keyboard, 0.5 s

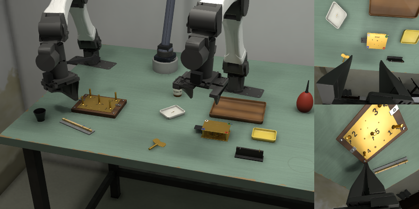R -275 689 1274, 6 100 -6, 68 -8 -73, 0. L 127 608 1113, -4 100 -1, 90 3 -43, 75. Camera 742, -1 49 87, 100 1 0

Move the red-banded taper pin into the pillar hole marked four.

R> d3 r1 w2 x1
